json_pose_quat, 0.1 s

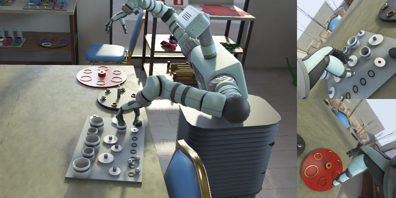R 555 -334 274, 0 0 -100, 100 0 0, 81, tips 13 -10 103, 18 89 104, 3 90 105. L 547 289 103, 0 -1 -100, -97 26 0, 32, tips 12 -17 105, 18 -61 105, 3 -62 105. Base. Camera 675 1303 765, -17 -86 -48, -99 16 7
{"right": {"position": [0.555, -0.334, 0.274], "rotation": [0.001, -0.707, -0.707, 0.001], "gripper": 0.081, "thumb": [0.013, -0.010, 0.103], "index": [0.018, 0.089, 0.104], "middle": [0.003, 0.090, 0.105]}, "left": {"position": [0.547, 0.289, 0.103], "rotation": [0.003, 0.610, -0.792, 0.004], "gripper": 0.032, "thumb": [0.012, -0.017, 0.105], "index": [0.018, -0.061, 0.105], "middle": [0.003, -0.062, 0.105]}, "base": [0.000, 0.000, 0.000]}

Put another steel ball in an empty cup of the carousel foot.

{"left": {"position": [0.550, 0.340, 0.100], "rotation": [0.002, 0.607, -0.795, 0.002], "thumb": [0.013, -0.017, 0.105], "index": [0.018, -0.060, 0.105]}}
